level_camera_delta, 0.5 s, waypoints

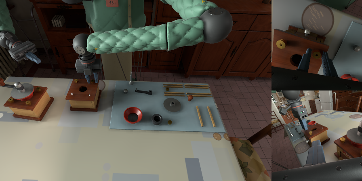R -477 531 654, 84 22 -50, -52 0 -86, 0. L -200 597 586, 0 100 0, 100 0 6, 28. Base. Camera 716, 2 75 66, 100 -3 0

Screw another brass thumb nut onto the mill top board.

R500501500500500500501 L500502500500378501500 B500500500
